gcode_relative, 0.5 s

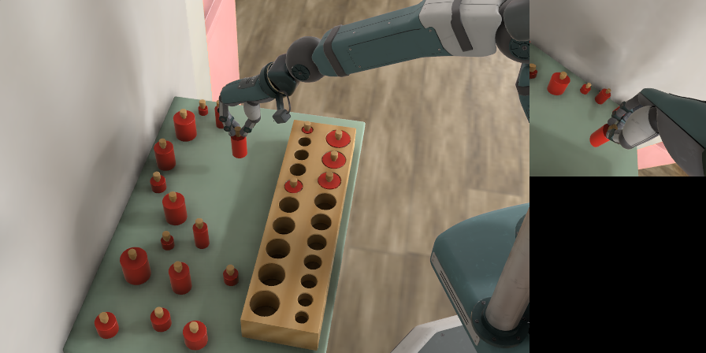R 427 479 116, 5 7 -100, 63 77 8, 5, tips 15 37 124, 24 56 125, 6 56 125. Base. Camera -516 673 1062, 64 -17 -75, -27 -96 -2

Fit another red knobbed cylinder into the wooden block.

G91 G1 X-62.6 Y-69.3 Z25.1 A0.2 B-0.1 C0.5 S0.0
